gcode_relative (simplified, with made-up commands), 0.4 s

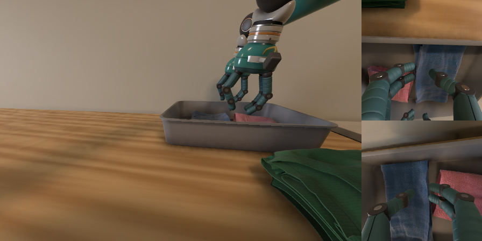R 678 -283 115, 27 8 -96, -29 -94 -16, 26, tips 0 -22 145, 12 22 146, -12 21 146. L 506 -227 115, 21 3 -98, 30 95 10, 26, tips 0 22 145, 12 -21 147, -12 -21 146. Base. Head -9 17. Camera 191 -14 180, 94 -14 -30, -15 -99 0

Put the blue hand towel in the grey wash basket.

T1 G91 G1 X-0.2 Y3.5 Z14.5 A0.0 B0.0 C0.0 S26.4
T2 G91 G1 X-0.4 Y3.3 Z14.3
